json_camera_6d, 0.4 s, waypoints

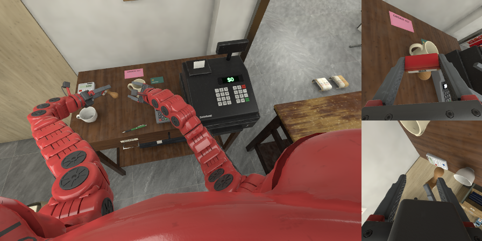R -238 -151 811, -71 -29 65, -31 95 9, 58. L -389 -156 850, 49 -46 74, 69 -32 -65, 61. Camera 833, 0 -49 -87
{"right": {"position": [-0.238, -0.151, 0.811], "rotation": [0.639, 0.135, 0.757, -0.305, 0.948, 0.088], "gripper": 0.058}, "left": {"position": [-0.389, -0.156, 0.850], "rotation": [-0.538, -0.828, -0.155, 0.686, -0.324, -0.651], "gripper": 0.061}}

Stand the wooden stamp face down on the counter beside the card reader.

{"right": {"position": [-0.238, -0.151, 0.811], "rotation": [0.640, 0.137, 0.756, -0.306, 0.948, 0.087], "gripper": 0.058}, "left": {"position": [-0.343, -0.178, 0.844], "rotation": [-0.671, -0.739, 0.061, 0.422, -0.448, -0.788], "gripper": 0.051}}
